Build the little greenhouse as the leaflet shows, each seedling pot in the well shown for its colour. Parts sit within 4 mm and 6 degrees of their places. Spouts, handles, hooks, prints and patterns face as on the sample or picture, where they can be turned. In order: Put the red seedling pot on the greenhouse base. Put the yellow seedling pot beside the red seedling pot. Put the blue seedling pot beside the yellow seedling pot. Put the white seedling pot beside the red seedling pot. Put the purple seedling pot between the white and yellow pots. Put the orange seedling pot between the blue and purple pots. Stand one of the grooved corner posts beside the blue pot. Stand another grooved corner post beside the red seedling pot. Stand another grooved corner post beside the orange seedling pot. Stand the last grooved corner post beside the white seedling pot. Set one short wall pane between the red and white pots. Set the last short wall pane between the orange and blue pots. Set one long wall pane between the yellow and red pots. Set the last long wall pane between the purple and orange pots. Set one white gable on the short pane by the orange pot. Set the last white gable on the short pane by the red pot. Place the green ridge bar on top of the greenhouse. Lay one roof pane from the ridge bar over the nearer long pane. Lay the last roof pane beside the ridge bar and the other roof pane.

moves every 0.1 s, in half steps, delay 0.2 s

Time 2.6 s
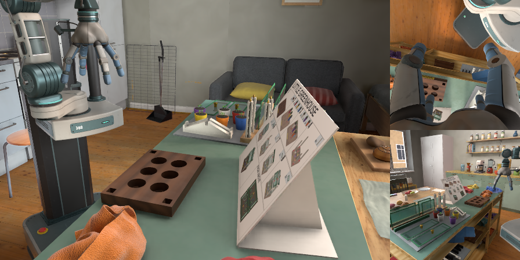C521 R421548494500600500575500566161t500407658i593500658m500593658r407500658e357491523

hold
R500494500
R500480500e500482500
R500464500e500464500
R500450500e498452499
R500444500e496452495
R500446500e498452496
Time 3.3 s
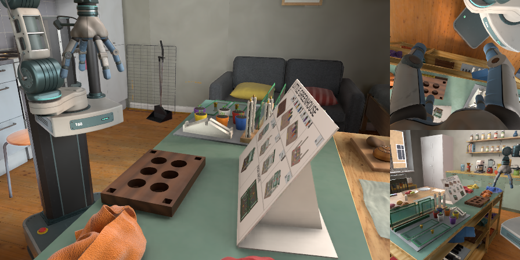C521 R421544494500600500575500566161t500407658i593500658m500593658r407500658e357488523

R500452500e500454500
R500464500e504456508
R500482500e504474508
hold
hold
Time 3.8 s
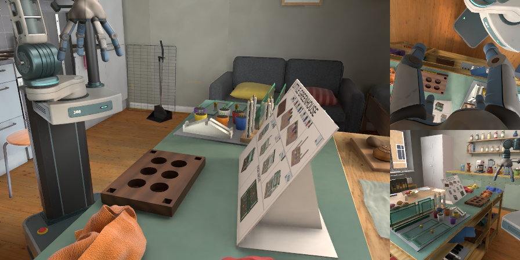C521 R421530494500600500575500566161t500407658i593500658m500593658r407500658e357475523

hold
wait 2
B500500505
B500500517
B500500532
B500500546
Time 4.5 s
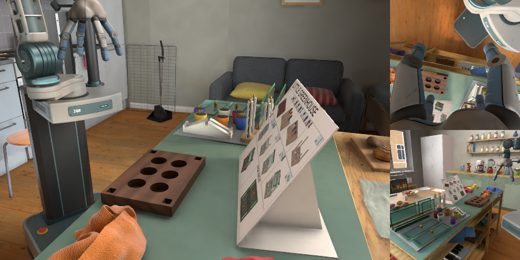C521 R421530494500600500575500566161t500407658i593500658m500593658r407500658e357474523

R502498501 B500500556
B500500564
R500500503 B499500570
R500500503 B499500573
B500500574
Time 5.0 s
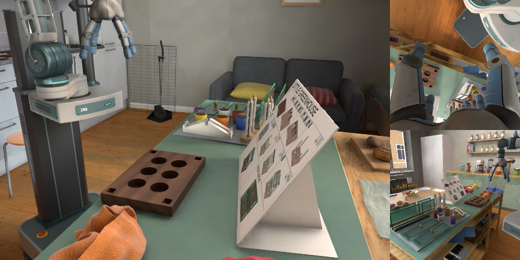C521 R434530505500600500562500578161t500407658i593500658m500593658r407500658e365474523

B500500571
B500500566
B500500558
B500500547
B500500535
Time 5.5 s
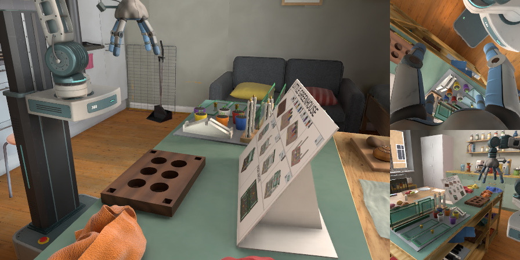C521 R447530525500600500541500591161t500407658i593500658m500593658r407500658e377474526

R500500497 B500500521
B501500508
R500500497 B510500497
B526500491
B540500488
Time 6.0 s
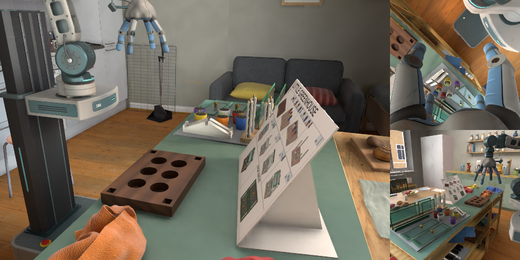C521 R452530538500600500528500596161t500407658i593500658m500593658r407500658e383474528

B546499487
B543499487
B532500492
B516500498
hold
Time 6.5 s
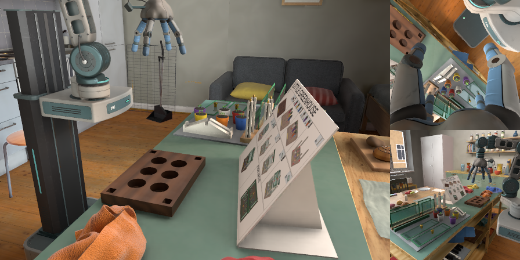C521 R470530528500600500532500595161t500407658i593500658m500593658r407500658e399474521

B500500499
B501500499
B503500499
B504500499
B505500499
